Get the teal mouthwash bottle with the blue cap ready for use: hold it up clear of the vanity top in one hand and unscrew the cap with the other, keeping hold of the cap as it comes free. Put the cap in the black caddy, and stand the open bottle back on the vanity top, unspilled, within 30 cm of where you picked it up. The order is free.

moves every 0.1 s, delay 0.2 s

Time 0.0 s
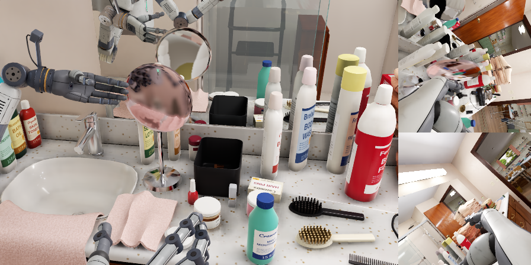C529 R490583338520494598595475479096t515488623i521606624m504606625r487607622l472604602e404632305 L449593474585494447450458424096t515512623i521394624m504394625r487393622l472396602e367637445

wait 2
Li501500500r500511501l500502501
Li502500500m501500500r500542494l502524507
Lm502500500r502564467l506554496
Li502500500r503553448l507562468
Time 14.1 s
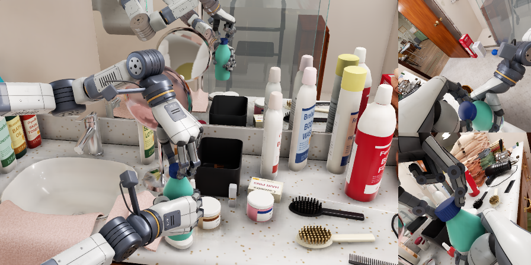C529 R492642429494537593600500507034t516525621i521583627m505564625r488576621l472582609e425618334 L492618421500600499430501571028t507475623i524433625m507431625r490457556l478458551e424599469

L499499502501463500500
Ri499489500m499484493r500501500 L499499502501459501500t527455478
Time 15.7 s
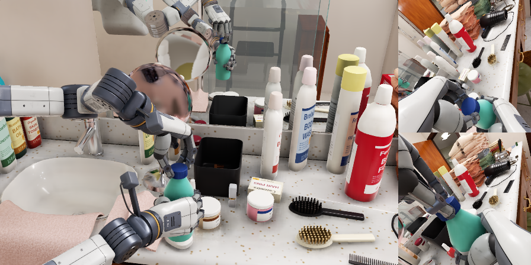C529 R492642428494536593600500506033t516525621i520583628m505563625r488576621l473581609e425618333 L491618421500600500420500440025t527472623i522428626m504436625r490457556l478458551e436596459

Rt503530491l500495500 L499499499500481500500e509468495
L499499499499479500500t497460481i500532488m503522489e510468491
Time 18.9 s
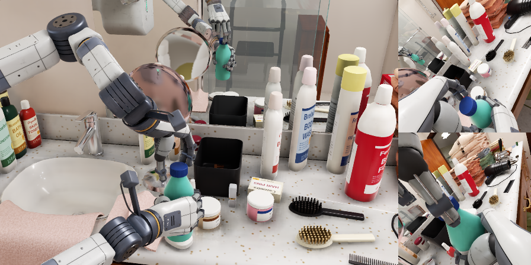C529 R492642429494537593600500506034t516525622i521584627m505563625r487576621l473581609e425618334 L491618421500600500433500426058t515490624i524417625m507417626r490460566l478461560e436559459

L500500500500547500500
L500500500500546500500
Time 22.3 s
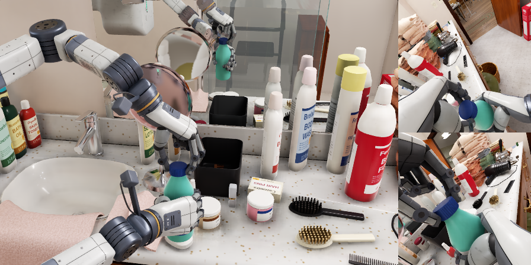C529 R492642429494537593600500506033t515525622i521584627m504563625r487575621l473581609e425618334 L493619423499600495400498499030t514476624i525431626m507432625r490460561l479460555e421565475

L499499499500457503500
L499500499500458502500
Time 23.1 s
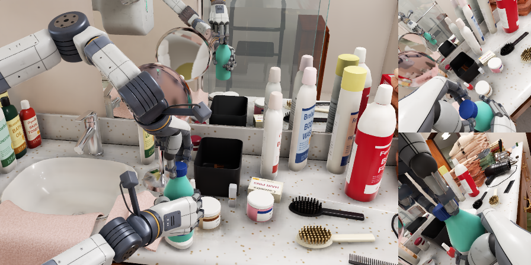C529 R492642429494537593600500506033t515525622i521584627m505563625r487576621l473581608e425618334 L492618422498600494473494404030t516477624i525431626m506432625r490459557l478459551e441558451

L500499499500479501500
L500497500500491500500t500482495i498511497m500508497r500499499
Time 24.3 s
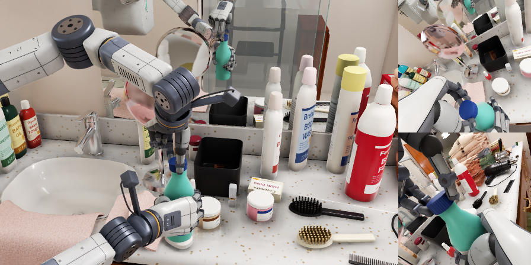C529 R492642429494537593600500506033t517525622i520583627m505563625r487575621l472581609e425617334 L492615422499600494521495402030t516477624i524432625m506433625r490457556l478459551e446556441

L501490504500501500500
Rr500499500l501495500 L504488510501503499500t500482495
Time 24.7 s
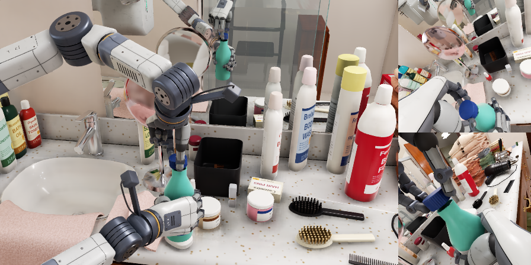C529 R492642429494537593600500506034t517525622i520586628m505563625r487576621l472581609e425618334 L492613423499600495521495402030t516477624i524432625m506433625r490457556l478459551e445555441

Rt501530491r500501500 L516488538505509498500
L518489544506510498500
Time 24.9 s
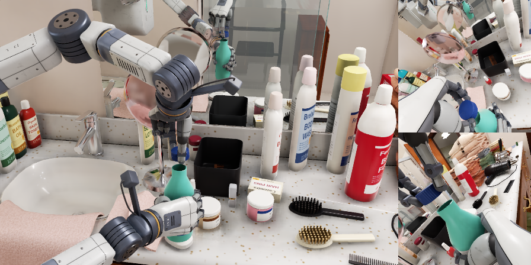C529 R492642429494537593600500506034t517525622i520586628m504563625r487575621l472581609e425618334 L494610427499600496518497402030t515477624i524432625m506433625r490457556l478459551e444554443

L519489546506511498500e491496515
R502496501r500499500 L520489548507512498500e490496515
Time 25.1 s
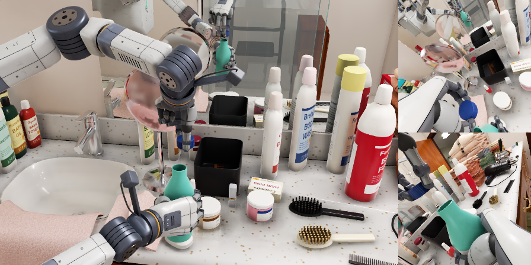C529 R492642429494537593600500506034t516525622i520586628m504563625r487575621l472581609e425618334 L497607435500600500511500401030t515477624i524432625m506433625r490457556l478459551e442554446

R504491501500501500500e504494500 L520489548507512498500e492499514
R507485502501502500500e505493501 L519491547507511498500e493502513
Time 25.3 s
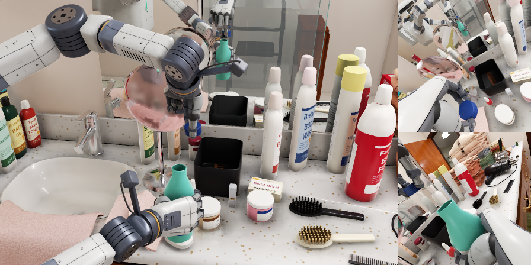C529 R492642429494537593600501506034t516525622i520586628m504563625r487576621l472581609e425618334 L501605445501600504503504400030t515477624i524432625m506433625r490457556l478459551e441553449

R511480501501503500500r500501500e506491502 L520490548507511498500e494507513
R513475502501504500500e507489504 L520490547507511499500e496511512
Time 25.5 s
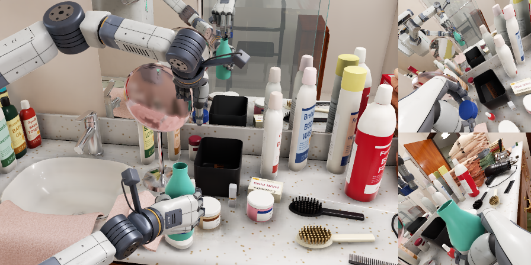C529 R493641429494537593600501506034t516525622i520586628m504563625r487575621l472581609e425617334 L506603456503600509494509401030t515477624i524432625m506433625r490457556l478459551e439553452

R514472503501504500500e508486504 L519490547507511499500e498512510
R514471504501504500500r500499500e510483505 L518491546507511499500
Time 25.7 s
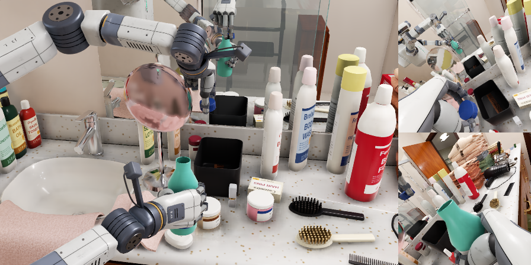C529 R495637429496536593600501504034t516525622i520586628m504563625r487575621l472581609e427615334 L510601466505599513486514402030t515477624i524432625m506433625r490457556l478459551e437554455

R514471503501504500500e510481505 L518492544507510499500
R514471503501504500500e510479506 L515493535506508499500
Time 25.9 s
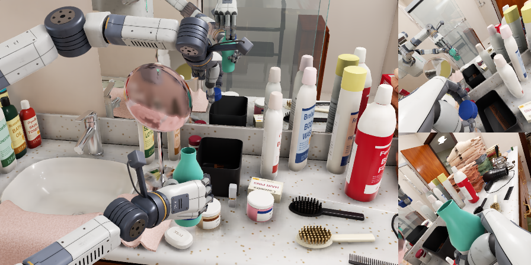C529 R499631430499535594600501500034t516525622i520586628m504563625r487576621l472581609e428612335 L514598477506598517478518404030t515477624i524432625m506433625r490457556l478459551e437556457

R515471503501505500500e510477506 L512494526505506499500
R514471504501505500500r500501500e509475507 L508496516503504500500
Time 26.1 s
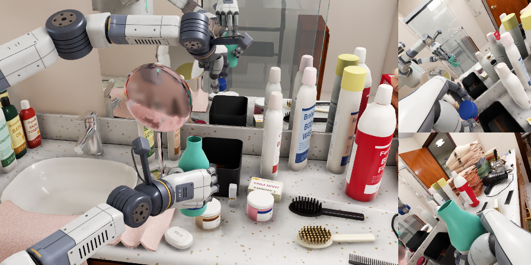C529 R502624431502534594600501498034t516525622i520586628m504563625r487576621l472581609e431608336 L518597487508597521470523407030t515477624i524432625m506433625r490457556l478459551e437558457

R514472503501504500500e508474508 L504498507501502500500
R513474502501504500500e506476507 L502500502
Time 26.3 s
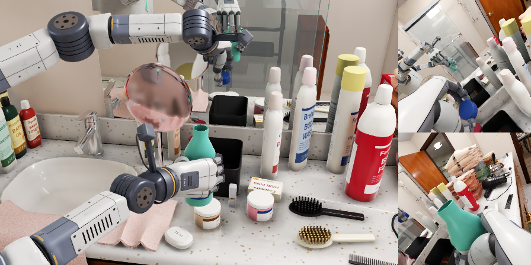C529 R505618432505534594600501494034t516525622i520586628m504563625r487575621l472581609e433603338 L520595493509596525466526410030t515477624i524432625m506433625r490457556l478459551e438559457

R511478503501503500500t501529492r500499500e505478509
R509482502500503500500e504481508
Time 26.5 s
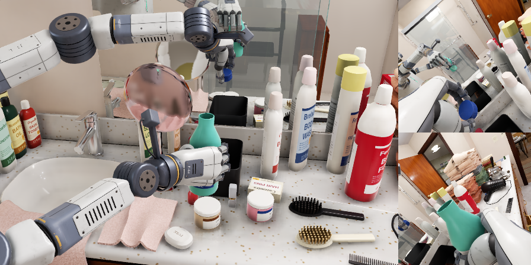C529 R508612433508533594600501491034t516525622i520586628m504563625r487576621l472581609e434597340 L521595495509596525464527411030t515477624i524432625m506433625r490457556l478459551e439559456

R506488501e502486505 L500499500
R503494500500501500500t501530491i501489501m501487495r500501500e501493503
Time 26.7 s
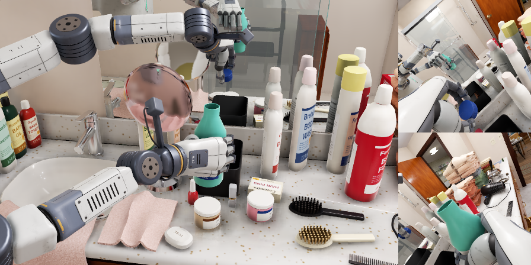C529 R511607433511532594599501488034t516525622i520586628m504563625r487576621l472581609e435592341 L522595495510596525464527411030t515477624i524432625m506433625r490457556l478459551e439560456

R501497500
hold
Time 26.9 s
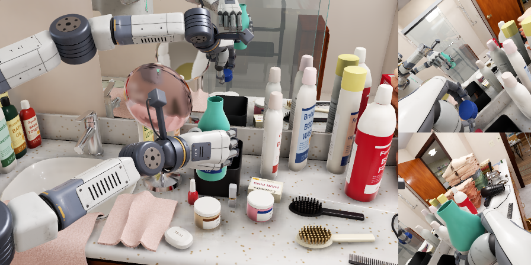C529 R513604433512532594599501487035t515525622i520586628m504563625r487575621l472581609e436589342 L522595495510596525464527411030t515477624i524432625m506433625r490457556l478459551e439560456

Rr500499500
hold
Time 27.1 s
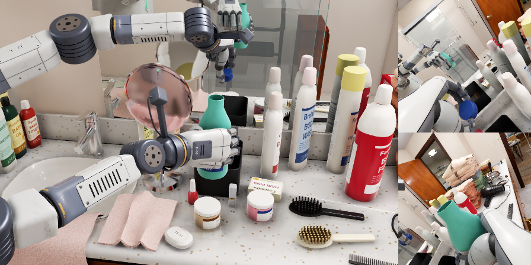C529 R513604434513532594599501487035t515525622i521587628m504563625r487576621l472581609e436588343 L522595495510596525464527411030t515477624i524432625m506433625r490457556l478459551e439559456

R500501500 L500501500
R500505500e500505500 L500505500e499506502
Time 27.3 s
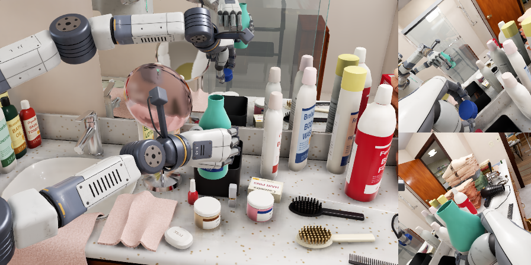C529 R513604434513532594599501487035t515525622i521587628m505563625r487576621l472581609e436589343 L522595495510596525464527411030t515477624i524432625m506433625r490457556l478459551e439559456

R500511500t502530491r500501500e500511500 L500511500e499512502
R500516500e500515500 L499517500e498516502
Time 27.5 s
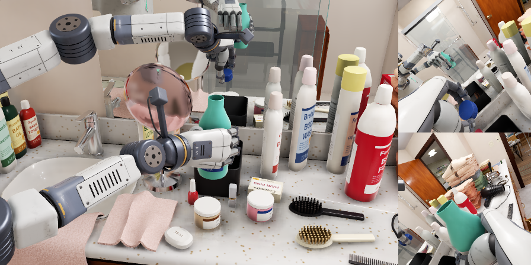C529 R513604434513532594599501486035t515525622i521587628m505563625r487576621l472581609e436589343 L522595495510596525464527411030t515477624i524432625m506433625r490457556l478459551e439559456

R500520500e500518500 L499521500e498518502
R500520500r500498500e500519500 L500520500e499519501
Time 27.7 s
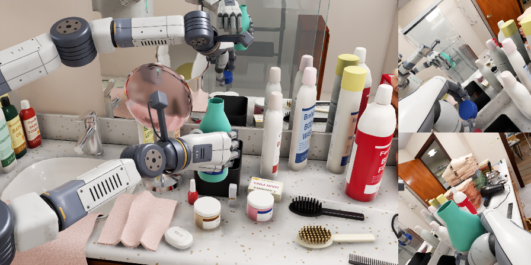C529 R513606433513532594599501486035t515525622i521587628m505563625r487576621l472581609e436591343 L522597495510596525464527411030t515477624i524432625m506433625r490457556l478459551e439562456

R499519500e500519500 L500519500e500518500
R499515500e501516499 L500516500e499516500
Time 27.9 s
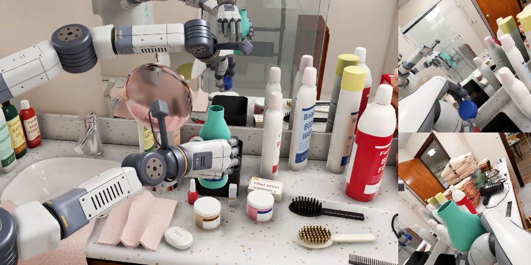C529 R513611433513532594599501486035t515525622i521587628m505563625r487576621l472581609e436595343 L522602495510596525464527411030t515477624i524432625m506433625r490457556l478459551e439566457

R500517500t503530491i500488500r500503500e501516499 L500517500e499517501
R500517500e501517500 L500517500e499518500
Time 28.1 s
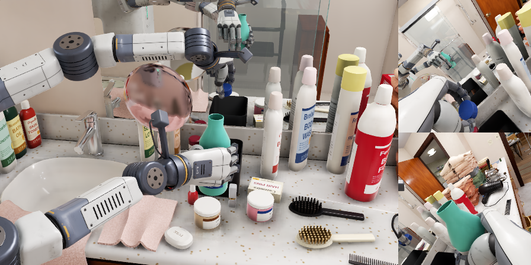C529 R513615434513532594599501487035t515525622i521587628m505563625r487575621l472581609e435599343 L522606495510596525465527411030t515477624i524432625m506433625r490457556l478459551e439570457

R500517500e501518499 L500517500e499518500
R500518500r501495499e500519499 L500518500e499518500
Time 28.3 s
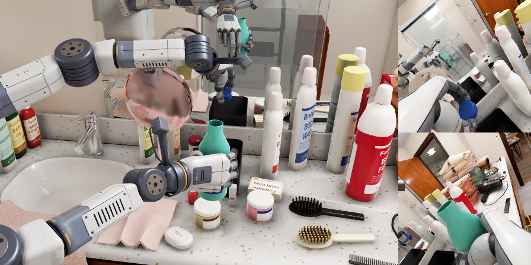C529 R513619433513532594599501487035t515525622i521586628m505563625r487575621l472581609e436603343 L522610495510596525464527411030t515477624i524432625m506433625r490457556l478459551e439574457

R500518500e500518500 L500519500e499519501
R500516500e500516499 L500516500e499517501
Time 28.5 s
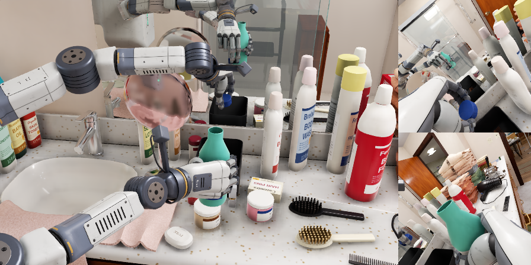C529 R513623434513532594599501487033t516525622i521584627m505563625r487578621l472581609e436607343 L522614495510596525464527411030t515477624i524432625m506433625r490457556l478459551e439578457

R500516500m500486494r500502501e501516499 L500516500e499516500
R500517500e501517499 L500517500e499517500
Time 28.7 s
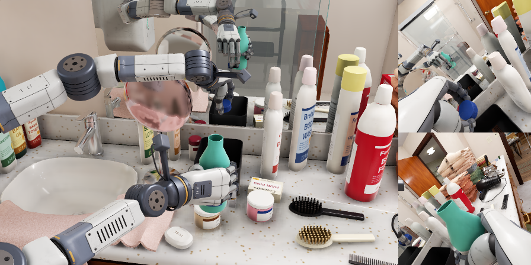C529 R513627434513532594599501486033t516525622i521584627m505563625r488575621l472581609e435611343 L522618495510596525464527411030t515477624i524432625m506433625r490457556l478459551e439582457

R500517500e501518499 L500518499e499518500
R500518500e500519499 L500519500e499519501
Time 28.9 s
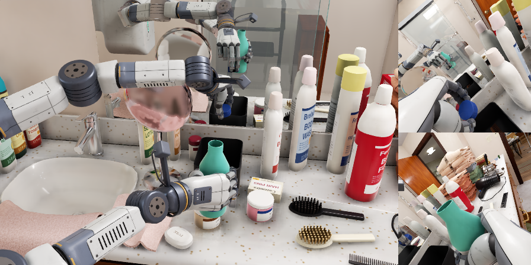C529 R513631434513532594599501487033t516525622i521584627m505563625r488575621l472581609e436615343 L522622495510596525464527411030t515477624i524432625m506433625r490457556l478459551e439585457

R499518499m500487494r500499499e500518499 L500518500e499519500
R500517500e500517499 L500517500500500500500e499517501
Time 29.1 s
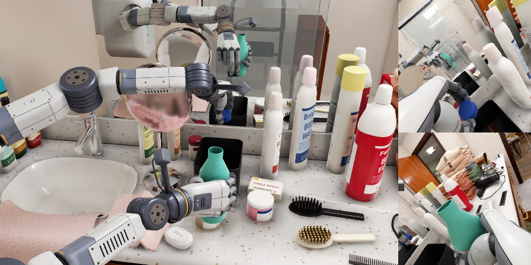C529 R513635434513532594599501487033t516525622i521584627m504563625r488576622l472581609e436619343 L522626495510596525464527411030t515477624i524432625m506433625r490457556l478459551e439589457

R500516500e501516500 L500516500e499516500
R499516500e501517499 L500517500e499517500
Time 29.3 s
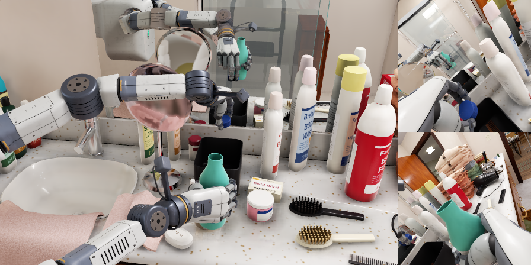C529 R513639433513532594599501487033t516525622i521584627m504563625r488576622l472581609e436623343 L522630495510596525464527411030t515477624i524432625m506433625r490457556l478459551e439594457

R500516500r500498500l502495501e501517499 L500516500e499517500
R500519500e500519500 L500519500e499520501
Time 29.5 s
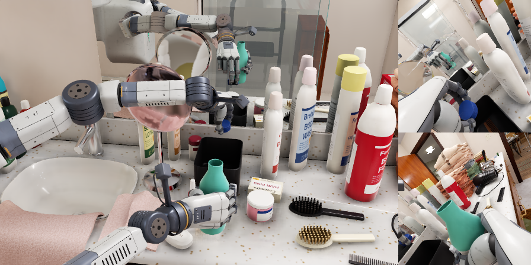C529 R513642434513532594599501487033t516525622i521584627m503563625r488575621l472581609e436626343 L522634495510596525464527411030t515477624i524432625m506433625r490457556l478459551e439597457

R500518500e500518500 L500518500e500519500
R500517500t502530491r500502501e500517499 L500518500e499518500
